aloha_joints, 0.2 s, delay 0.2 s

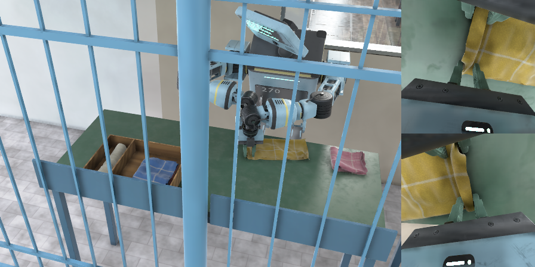R joints 126 34 -96 118 88 -82 69, 444 -104 14, 6 5 -100, 25 -97 -3, 24. L joints 123 -6 -94 62 96 -90 -98, 537 -77 14, -6 2 -100, -25 97 3, 24. Torso joints 336. Base. Camera 2028 120 1170, -79 -22 -58, -27 96 0
[2.151, -0.098, -1.636, 1.076, 1.673, -1.565, -1.714, 0.22, 2.198, 0.600, -1.675, 2.061, 1.535, -1.431, 1.211, 0.22, 0.336, 0.000, 0.000, 0.000]

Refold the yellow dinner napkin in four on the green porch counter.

[2.147, -0.082, -1.638, 1.100, 1.667, -1.561, -1.706, 0.15, 2.194, 0.582, -1.678, 2.053, 1.536, -1.436, 1.220, 0.15, 0.336, 0.000, 0.000, 0.000]
